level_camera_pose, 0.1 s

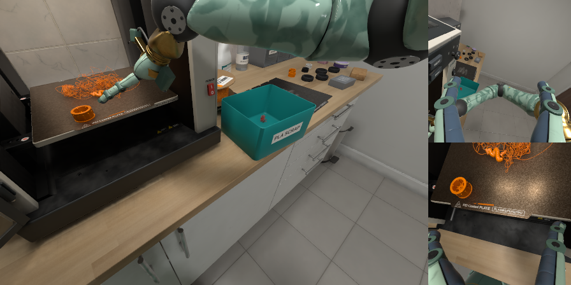R -143 155 315, -58 78 24, 58 19 79, 83, tips 0 -67 84, 0 62 90. L -84 -252 187, 82 20 53, 56 -39 -73, 83, tips 0 50 96, 0 -49 97. Camera 345, 0 65 76, 100 0 0
R464539329442578524558519579083t500500500i500500500 L479437297582520553556461427083t500500500i500500500

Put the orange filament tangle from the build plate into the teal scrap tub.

R455536336454584528566511575083t500503503i500501499
